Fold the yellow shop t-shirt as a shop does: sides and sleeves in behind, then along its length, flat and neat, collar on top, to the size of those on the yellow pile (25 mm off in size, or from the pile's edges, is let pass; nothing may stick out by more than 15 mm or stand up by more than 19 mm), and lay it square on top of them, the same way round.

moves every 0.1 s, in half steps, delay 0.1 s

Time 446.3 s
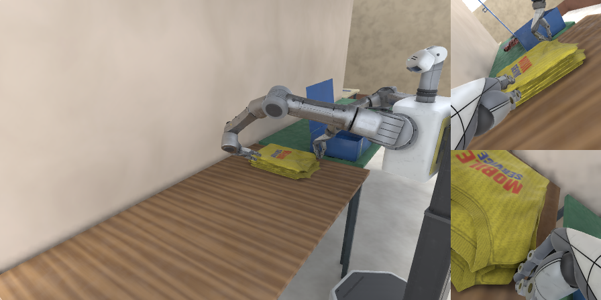C522 R641675659512598488431517570000t518546633i526557636m506554635r489555631e732588666 L528665601510599514442517421039t531395601i529345604m504334610r481343606e552562533

Ri500498499
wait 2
R506496501 L504500499
R513494506 L507504497
R519492511 L509508495500500502500
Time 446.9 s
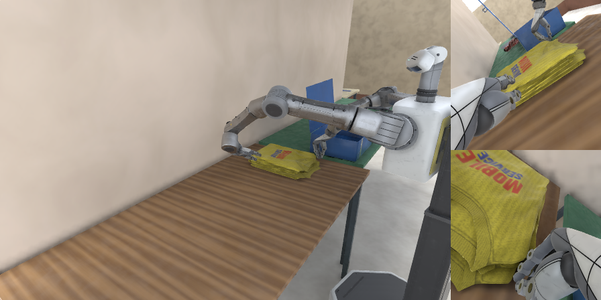C522 R642675659512598488431517570000t518546633i526556636m506554635r489555631e733587666 L528665601510599514442517421039t531395601i529345604m504334610r481343606e552562533

R522492515500500502500 L513512494
R519494519497498506500 L515514494498500502500
R515496522497498510500 L515514494498502502500
R506496527496498512500t501503499 L517516496498502502500
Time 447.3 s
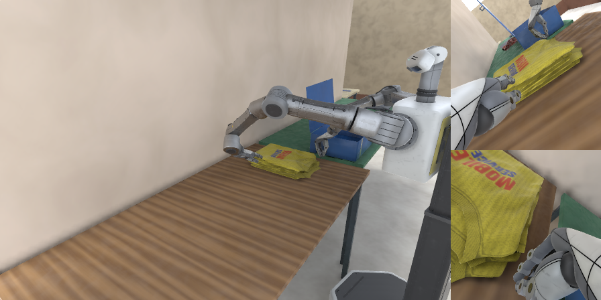C522 R645673662511599488430517570000t518546633i526556636m506554635r489555631e738586666 L530667600510599513442516420039t531395601i529345604m504334610r481343606e552563533

R500498528496498514500 L517516496498502502500
R496500526496498514500i499498499 L517516496498502502500
R492498523496498514500 L516516498498502502500
R485498520497498510500 L516516498
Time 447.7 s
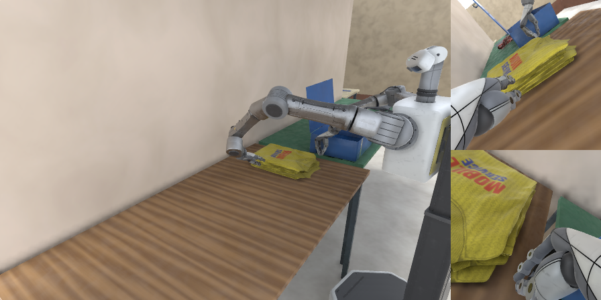C522 R645673669502599484428512568000t518546633i526556636m506554635r489555631e744587665 L533671600508599511440514421039t531395601i529345604m504334610r481343606e553563534

R479498519 L517516496498500502500
R475500518 L515516496498502502500
R473500520 L514516498498502502500
R470500522 L516516498
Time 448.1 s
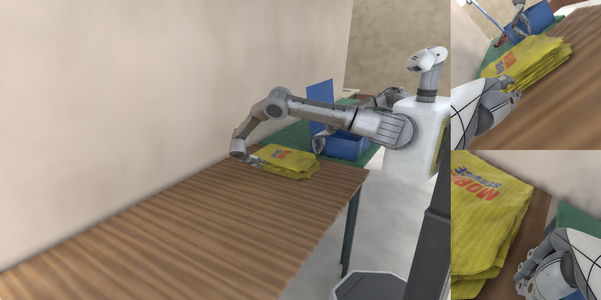C522 R642673673498598482426511567000t518546633i526557636m506554635r489555631e742588665 L536675599507599509440512421039t531395601i529345604m504334610r481343606e553564535

R470500524 L518516499500500502500
R468502524 L518516499
R466502523 L516516498
R466502523 L516516498
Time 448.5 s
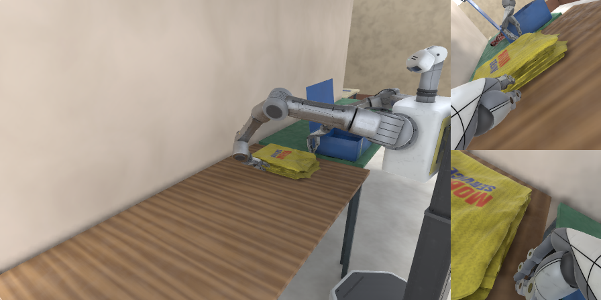C522 R634674679498598482427511567000t518546633i526557636m506554635r489555631e736591666 L540679600506599508439510422039t531395601i529345604m504334610r481343606e553565536

R468502524 L518518501
R468504522 L518516501
R469504520 L518514503
R467506519i499497500 L518510505
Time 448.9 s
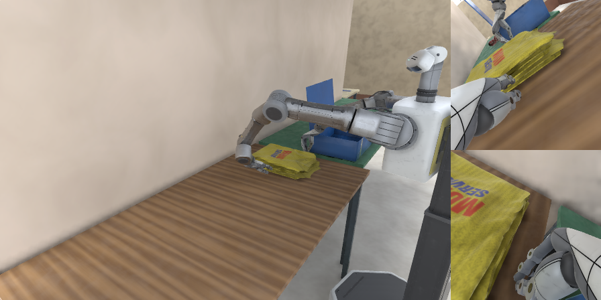C522 R627675684498598482427511567000t518546633i526557636m506554635r489555631e728593666 L544683600506599508439510422039t531395601i529345604m504334610r481343606e553567537

R463506517 L517508507
R464506511i499497499 L515506508
R471506504 L514504512
R479502495 L514500512
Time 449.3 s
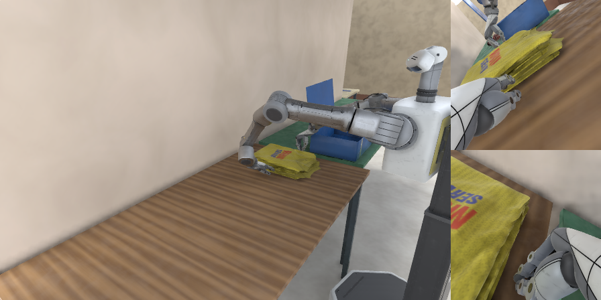C522 R619677688498598482427511567000t518546633i525556636m506554635r489555631e720597665 L547686602506599508439510422039t531395601i529345604m504334610r481343606e554569538

R485500490t501504499 L511498508
R493498491 L508498503
Rt501504499
Rm501499500
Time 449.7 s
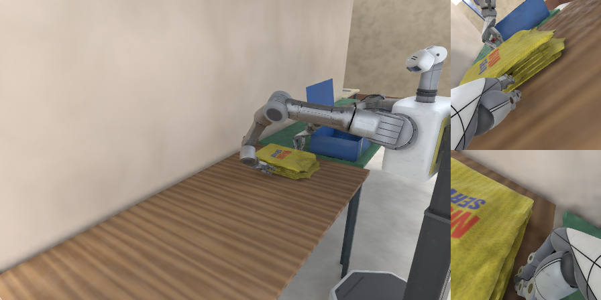C522 R615678687498598483427511567000t518545634i525554636m506554635r489555631e717597664 L549686604506599508439510422039t531395601i529345604m504334610r481343606e555569540

L500498498
Rt501504499i500501500
hold
Rt501504499i501501500
hold
Rt501503498 L500498500
hold
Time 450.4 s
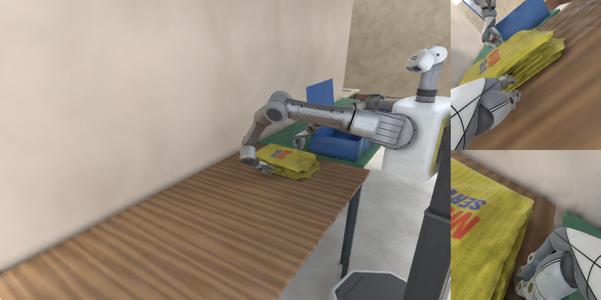C522 R615678687498598483427510567000t518544634i526554636m507554635r489555631e717597664 L549686604506599508439511422039t531395601i529345604m504334610r481343606e555569540

hold
Ri500502500
L502498498
R501498496 L504498501
R499498494 L506498503
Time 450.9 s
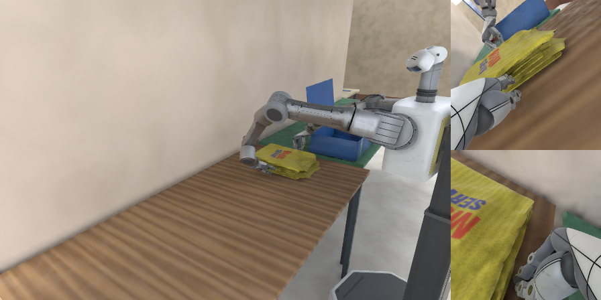C522 R615678687498598483427510567000t518544633i525554635m507554635r489555631e717597664 L549686604506599508439510422039t531395601i529345604m504334610r481343606e555569540

R497498493 L507498505
R497498493i501502500 L507498505
R497498493t501503499 L506498503
R497498493 L506498503
